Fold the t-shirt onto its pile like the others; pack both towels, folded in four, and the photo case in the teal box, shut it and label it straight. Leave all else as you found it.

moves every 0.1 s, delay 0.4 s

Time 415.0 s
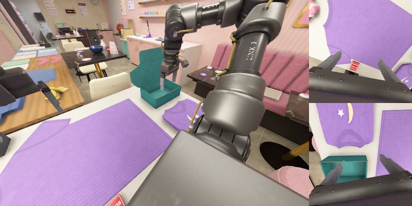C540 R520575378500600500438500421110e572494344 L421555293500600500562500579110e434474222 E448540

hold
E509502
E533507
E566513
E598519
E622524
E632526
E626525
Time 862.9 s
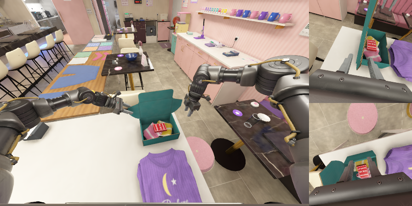C545 R556638361495600499518500402040e599544321 L461639369575564516521500402046e376574306 E500545

hold
L500500500500500500497
hold
L500500499500500500466
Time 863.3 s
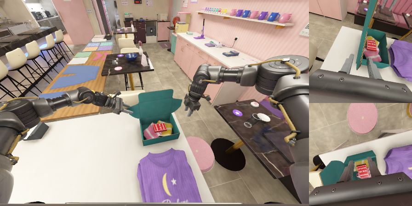C545 R556637361495600499518500402040e599544322 L461639369575564516521500402040e376574306 E500545

hold
hold
hold
hold
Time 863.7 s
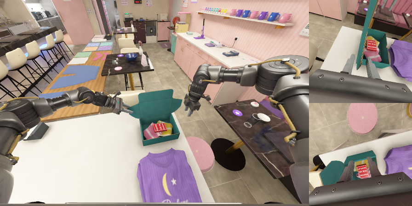C545 R556637361495600499518500402040e599544322 L461639369575564516521500402034e376574306 E500545

hold
hold
hold
L501499500
hold
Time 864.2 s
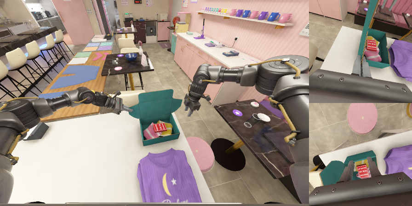C545 R556638361495600499518500402040e599544321 L461639369575564516521500402002e376574306 E500545

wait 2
R495492500502500501496 L501500497500494500500
R489484501504499503492 L502500495500488500500
R486479501505499504500 L502500493500485500500
R486479501505499504495 L502500493500485500500
R487479502505500504500 L503500494500485500500
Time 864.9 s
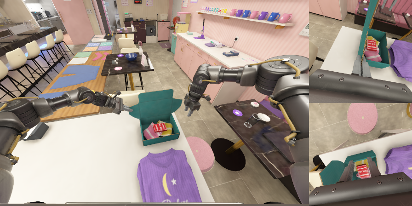C545 R556637361495600499518500402040e599544321 L461639369575564517522500402002e376574306 E500545

R487480502505500504496 L503500495500485500500
R486479502506499504500 L503499495500485500500
R486479501506499503496 L504500494500484500500
R486479501505500503500 L504500494500484500500
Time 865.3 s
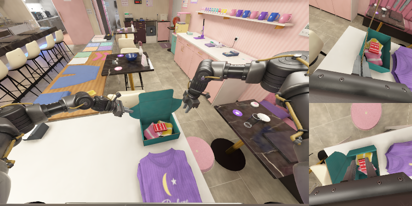C545 R551629362490599506519508402027e601540321 L462639367570564531541500409002e372577302 E500545

R486479501505500504495 L504500495500484500500
R486478502505499504500 L504500496501485500500
R487478502505499504496 L505500496501485500500e505505503
R487479501505499504500 L506499495500485500500
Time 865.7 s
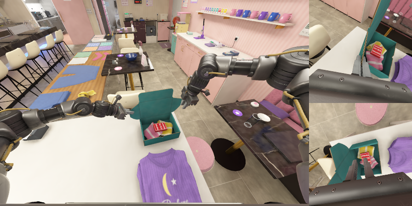C545 R545621363485598513519516403019e603536319 L463639364562565545559500419002e370580299 E500545

R486481501505500504500 L506499496500484500500
R485486503505500503500e498492499 L506500496500485500500
R484490505504500503500 L505500497500485500500
R483492506504500502500 L506500497500485500500
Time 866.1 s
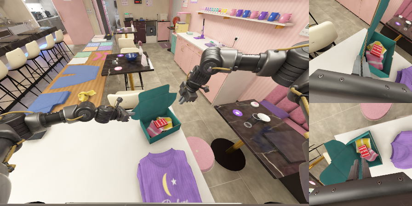C545 R539612363480596520518524405009e604533317 L465639362551564557575500434002e371582298 E500545

R483492506504500502503 L506501497500484500500
R482492507504500502503 L507501497500484500500
R483492506504500503503 L506500497500485500500
R483492506504500503496 L506501498500485500500
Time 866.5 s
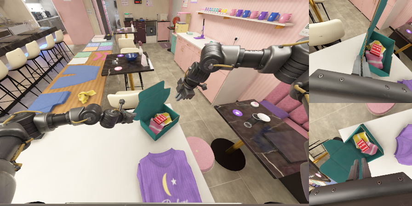C545 R533607365476593526517531406009e603530317 L467639361538564567587500451002e375585302 E500545

R484493506504500502500 L506500499500485500500
R489495504 L505500500500490500500e535519510
Le517530493
Le506538482
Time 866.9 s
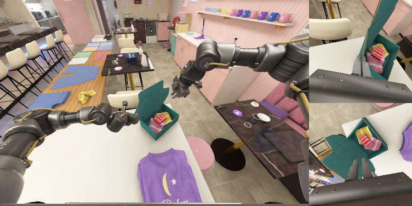C545 R526604367473591531516536408012e599529318 L470639360523564573595500470002e384587308 E500545

Le507539479
Le509537478
Le511537477
Le514536477
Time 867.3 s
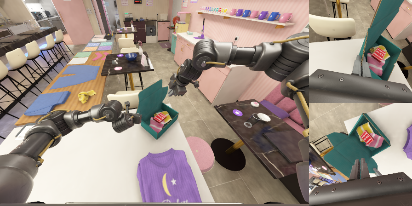C545 R523602368472590534516539409005e596529319 L471638359515565575598500480002e396594311 E500545

Le515535476
Le516532476
Le517529476
Le516527477
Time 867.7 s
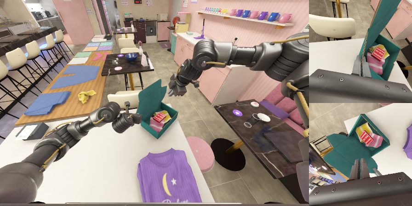C545 R523602368472590534516539409005e597529319 L471639359515565575598500480002e399609303 E500545

Le514523477
Le510519479
Le507516480
R500500500 Le505514482
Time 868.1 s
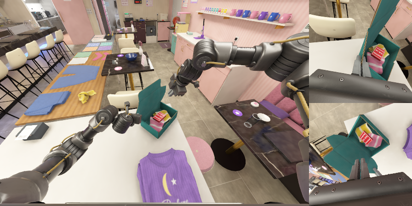C545 R523602368472590534516539409005e597529319 L471639359515565575598500480002e405622293 E500545

Le503512484
R500500500500500501505 L501499500500499500500e502510488
R494497502501500501505 L503499500500494500500e497499500
R488494504503500502493 L506499500500489500500
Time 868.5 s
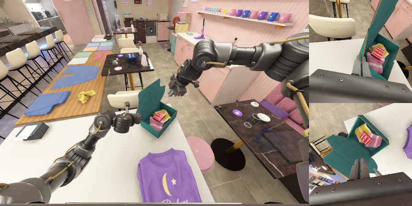C545 R523602368472590534516539409005e597529319 L471639359515564575598500481002e410631285 E500545

R484492506504500502500 L507500500500486500500
R484493506504501502500 L506500500500485500500
R483492506504501502500 L506499500501484500500
R485492505503500503500 L506499500501485500500
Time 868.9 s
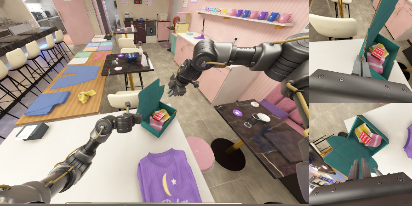C545 R521602369471589534515540410007e597529319 L471639359511565576599500486002e411634280 E500545

R490494503502500502500 L504499500500490500500
hold
hold
hold
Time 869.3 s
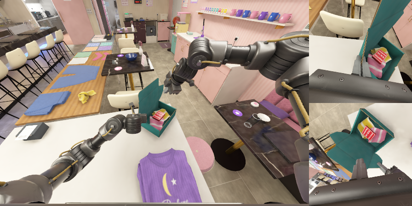C545 R515599371469586539513545412000e593529320 L474639359495564576600500506002e413629288 E500545

hold
R514518507501496496500e504505500
R528535515502493491500
R535545520502491489500
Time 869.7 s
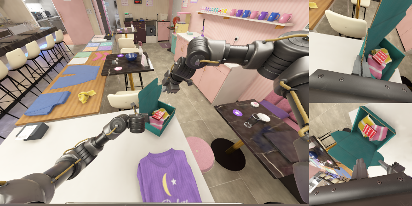C545 R513598372467585540513546412000e591529321 L475639359491565576599500512002e416629290 E500545

R533544520502491489500
R528544519502490489500
R523543518502490490500
R518543517502490490500
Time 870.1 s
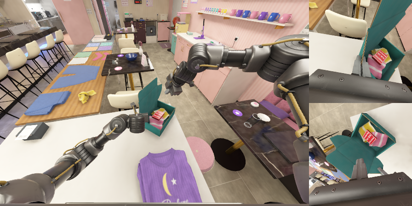C545 R520606376472587540522546414000e593531321 L475639359491565576599500512002e416629290 E500545

R514543516502490490500e485519507
R508543516502490490500
R503543516502489490500
R499544517501488490500
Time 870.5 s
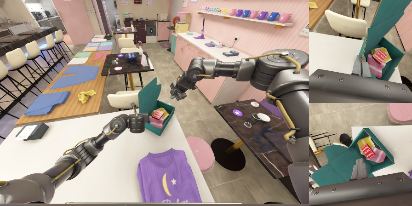C545 R531624383479590538540544419000e593540323 L475639359491565576599500512002e416629290 E500545

R496543517501487490500
R496542516501488490500
R497541514501489492500
R498536509501493495500
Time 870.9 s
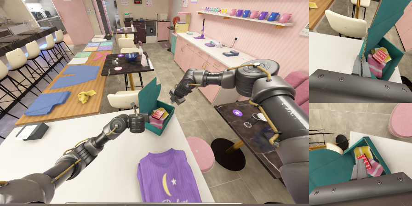C545 R534642390486592538557538428000e585549326 L475639359491565576599500512002e416629290 E500545

R499531504501497498500
R500527501
R501524500
R500521499
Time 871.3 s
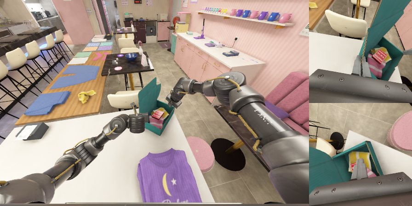C545 R533659396491593536573531439000e572561328 L475639359491565576599500512002e416629290 E500545

R500517499
R501510499
R501504499
hold
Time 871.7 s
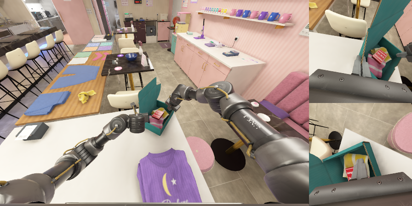C545 R533669397492593537574530440000e567570327 L475639359491565576599500512002e416629290 E500545

R500500500
hold
hold
hold
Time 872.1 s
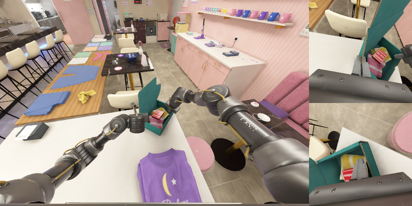C545 R533673397492593537574530440000e565574326 L475639359491565576599500512002e416629290 E500545

R508500491500502501500 L499500500501503500500
R515500481499504502500 L497500500501507500500
R516499475499506504500 L495499500500510500500
R512502470498507505500 L494499499500511500500
R508502469498508506500 L493499499501512501500
R507502469498509507500 L493500500501512501500
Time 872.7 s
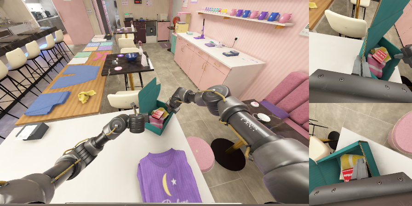C545 R534673396492593537573531439000e567574326 L475639359492565576599500511002e416628290 E500545

R506501469497510508500 L492500501501512501500
R506501469497510507500 L493499501501512501500
R504502470497509507500 L493498502501512501500
R502502470497509507500 L492499502501512500500
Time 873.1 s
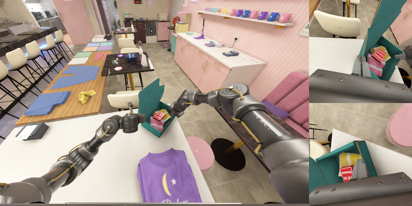C545 R538673385489593536565534432000e582571325 L473639359505565576600499494002e411631284 E500545

R500502470497509507500 L491499502501512500500
R498503469497509506500 L490499502500512501500e494494511
R497503469496509506500 L490499503500512501500e473488514
R495503469496509506500 L489499503501512501500e463487511
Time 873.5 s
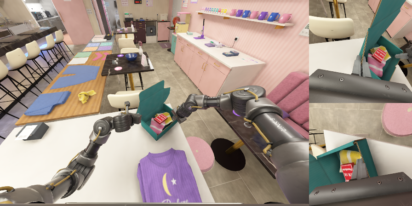C545 R540672373484592536552538424000e594572322 L471639360520565574597500475002e418638275 E500545

R494502469496509506500 L491499503501513501500e462486508
R494502469496509507500 L492499503501513501500e464485506
R492502470496509507500 L492499504501512501500e467484505
R491502470496509506500 L493499505502512501500e469484505
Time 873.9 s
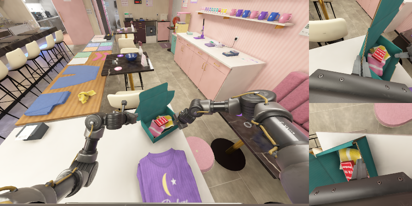C545 R538673361480592534538540417000e601574319 L469639360533565569590499457002e417637277 E500545

R489502470496509506500 L493499505502512501500e471483506
R488502471496509506500 L493499505502511501500e475483507
R492502481497506504500 L494499504502506501500e484489503
hold
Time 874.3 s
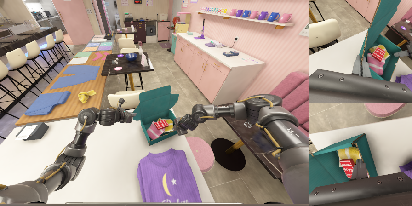C545 R536673350475591533524539411000e606577316 L467639361547565560580498440002e403630281 E500545

R501502497
hold
hold
R498502501
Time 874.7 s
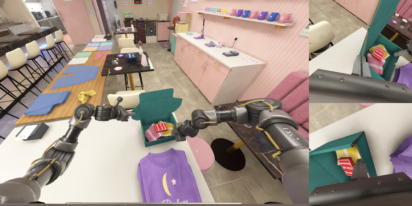C545 R531673340472590532511536407000e608580314 L465639362556565552569499427002e394624285 E500545

R494502502
R494502502
hold
hold
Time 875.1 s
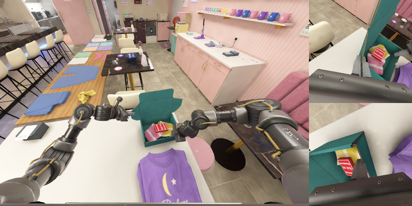C545 R531673340472590532510536407000e607581314 L465639362556565552569499427002e394623284 E500545

hold
hold
R499496502
R498489505
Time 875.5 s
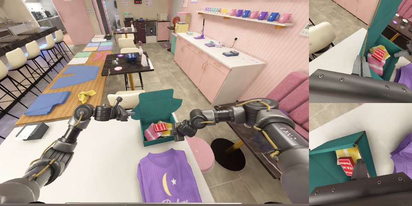C545 R529673341472591532511536407000e606581315 L464639363555564553569500428002e394624284 E500545

R496478507501499499500
R494469506 L500500500
R492461506501499499500e493469511
R490457506500498500500
R486454508501498500500
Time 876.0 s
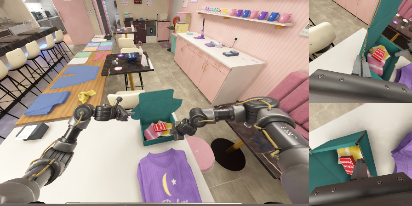C545 R529670342472591532511536407000e605579315 L464639363555564553570500428002e394624284 E500545

R484453510
R481452512501499500500
R479450514501498501500e483462509
R477450515
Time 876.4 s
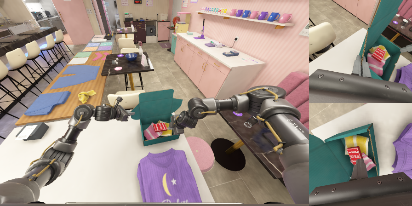C545 R526654344472590532513537408000e603569319 L464639363555564554570500428002e394624284 E500545

R476451516501499501500
R475453517502499502500
R474455518
R471456518501500502500
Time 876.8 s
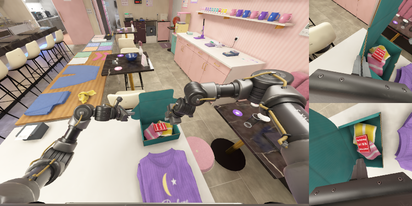C545 R518634349470590533515538409000e597555323 L464638363555564554570500428002e394624284 E500545

R467455519501500502500e472471502
R465458520501500502500e470473501
R464462522501500502500e468476500
R467475525500500502500
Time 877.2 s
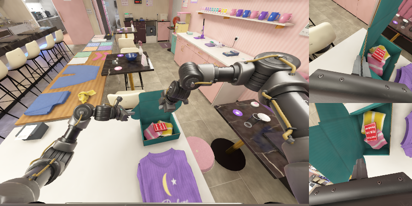C545 R508616356469588534515540410000e590542324 L464638363555564554570500428002e394624284 E500545

R470485530
R473497535
R477502536
R486503525
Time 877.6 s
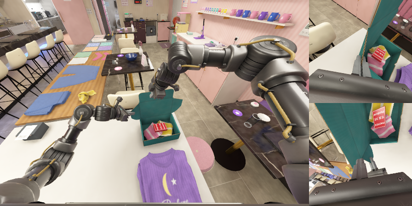C545 R494600365466587535513542410000e578532325 L464639363555564554570500428002e394624284 E500545

R495501511
hold
hold
R501500499
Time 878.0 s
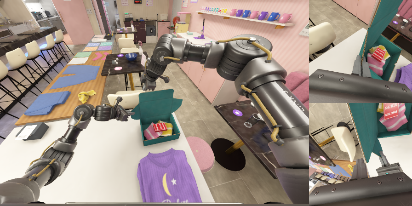C545 R483598378465587534513541410000e563531326 L464638363555564553570500428002e394624284 E500545

hold
R499503500
R496512500
R494520500
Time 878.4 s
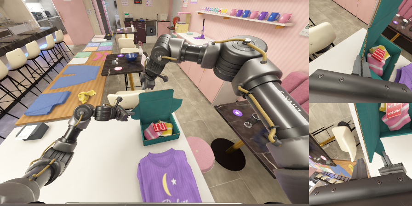C545 R483598379465587535513541410000e560532326 L464638363555564554570500428002e393624284 E500545

R496518498
R499510496
R502503490
R504501486
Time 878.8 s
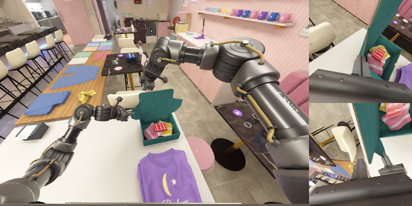C545 R482601379465587535513541410000e560533326 L464638363555564554570500428002e394624284 E500545

R505501484
R504502485
R503504486 L499500501499499500500
R502505486500499500500 L499500501
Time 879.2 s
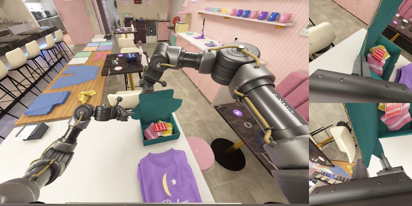C545 R481605377465587535513542410000e560536327 L465639363555564554570500428002e394624284 E500545

R502507487501500500500
R503508487e507501500
R503510488502500501500
R503511489503500501500
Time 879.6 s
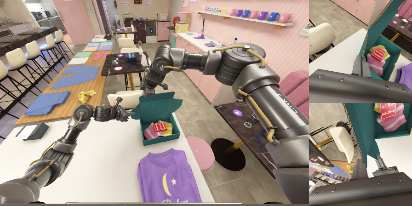C545 R483606371465587536513542410000e564537327 L464638363555563554569501428002e394624283 E500545

R503513490503500501500
R503513492504501500500
R502514493504501500500
R502515494504501501500
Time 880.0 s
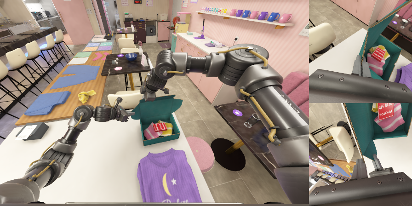C545 R484608367464585538513545412000e567537327 L464639363555563554569501428002e394624283 E500545

R502515495504501501500
R502514496504500501500
R501510498502500500500
R501506499
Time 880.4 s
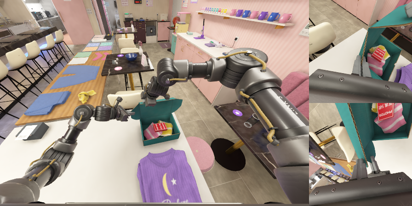C545 R484612363464582544511550414000e569540327 L464639363555564554570500428002e394624284 E500545

hold
hold
R501507500502500500500
R501512499504501501500
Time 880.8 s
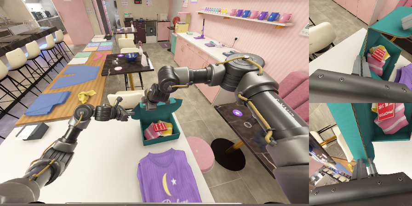C545 R485616362463580547510554416000e570544328 L464639363555564554570500428002e394624284 E500545

R501515499506501501500
R501515500506501502500
R500515501506501502500
R500515502507501502500
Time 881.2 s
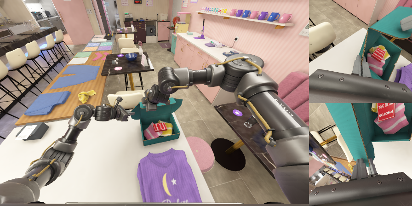C545 R485617361463579548510555417000e570545328 L464639363555564554570500428002e394624284 E500545

R500515502507501501500e499514500
R500514503507501501500e499512501
R499514504508501502500
R499513505508501502500
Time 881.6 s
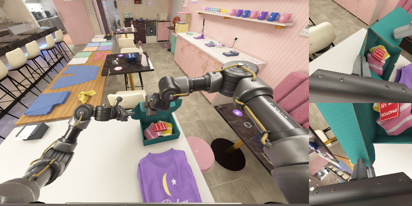C545 R485623361461574555507562422000e571550328 L464639363555564554570500429002e394624284 E500545

R499513505508501502500
R499513506508501502500
R499513507509501503500
R499512508509502502500
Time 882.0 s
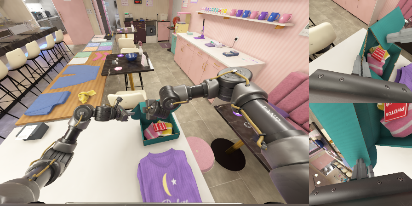C545 R485628362461566564505571429000e571556328 L464639363555564554570500428002e394624283 E500545

R500508506506501501500
hold
hold
hold
